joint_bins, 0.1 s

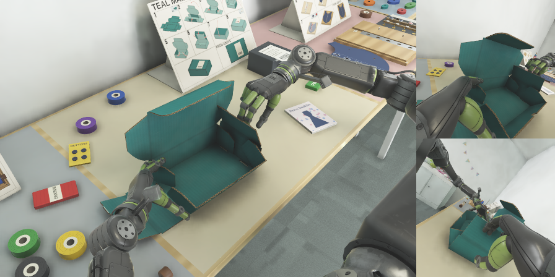R joints 70 49 -63 88 138 -62 -65, 483 -104 105, 0 55 -83, 1 83 55, 56, tips 15 11 124, 23 81 125, 6 82 125, -10 40 66, -21 39 59. L joints 42 67 -47 109 118 -31 9, 472 163 64, -7 -82 -56, -95 23 -21, 96, tips 9 28 115, 23 -119 118, 1 -126 121, -9 -119 118, -21 -39 59. Torso joints 249. Base. Camera 26 482 669, 56 -52 -65, -67 -74 2

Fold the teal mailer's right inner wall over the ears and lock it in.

128 128 128 128 128 129 129 151 128 128 128 128 128 128 128 128 128 128 128 128 128 128 128 124 130 127 132 126 134 129 255 128 128 128 128 128 128 128 128 128 128 130 129 128 128 128 128 128 128 128
